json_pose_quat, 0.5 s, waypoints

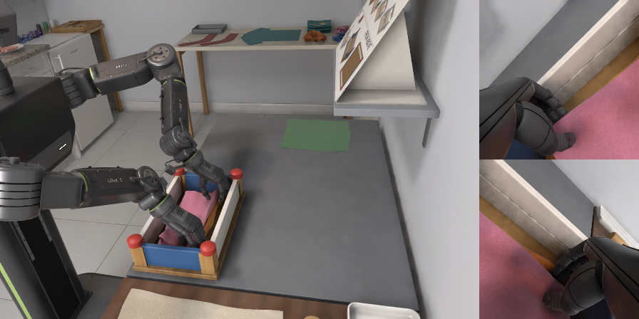R 544 -89 42, 0 -1 -100, 100 -5 0, 23, tips 12 22 104, 18 57 105, 4 57 105, -11 57 102, -23 58 92. L 552 93 47, 0 0 -100, -100 1 0, 23, tips 13 -22 104, 17 -57 106, 3 -57 105, -10 -57 102, -23 -59 92. Base. Camera 871 -741 713, -23 82 -52, 97 23 -7
{"right": {"position": [0.544, -0.089, 0.042], "rotation": [0.002, 0.724, 0.690, -0.002], "gripper": 0.023, "thumb": [0.012, 0.022, 0.104], "index": [0.018, 0.057, 0.105], "middle": [0.004, 0.057, 0.105], "ring": [-0.011, 0.057, 0.102], "little": [-0.023, 0.058, 0.092]}, "left": {"position": [0.552, 0.093, 0.047], "rotation": [0.000, -0.704, 0.711, 0.000], "gripper": 0.023, "thumb": [0.013, -0.022, 0.104], "index": [0.017, -0.057, 0.106], "middle": [0.003, -0.057, 0.105], "ring": [-0.010, -0.057, 0.102], "little": [-0.023, -0.059, 0.092]}, "base": [0.000, 0.000, 0.000]}

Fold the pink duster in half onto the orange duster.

{"right": {"position": [0.544, -0.088, 0.042], "gripper": 0.013, "thumb": [0.012, 0.027, 0.104], "index": [0.018, 0.053, 0.105], "middle": [0.004, 0.052, 0.105], "ring": [-0.011, 0.052, 0.102], "little": [-0.023, 0.053, 0.092]}, "left": {"gripper": 0.012, "thumb": [0.013, -0.027, 0.104], "index": [0.017, -0.051, 0.106], "middle": [0.003, -0.052, 0.105], "ring": [-0.010, -0.052, 0.102], "little": [-0.023, -0.054, 0.092]}}
